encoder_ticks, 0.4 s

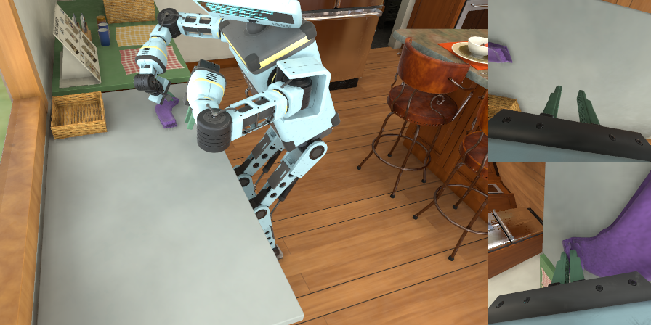R joints 116 40 -119 99 -80 105 -72, 378 -323 832, -55 -46 -69, 53 45 -72, 5. L joints 115 28 -86 135 72 -98 104, 379 78 959, 34 -1 -94, 2 100 0, 30. Torso joints 411. Base. Camera 596 1180 1741, -28 -70 -65, -94 33 5
3370,2501,689,3176,1137,3239,1228,5,3355,2366,1067,3585,2872,932,3231,30,411,0,0,2048

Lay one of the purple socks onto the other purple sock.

3364,2488,686,3157,1142,3248,1226,0,3355,2367,1067,3585,2871,933,3230,30,411,0,0,2048
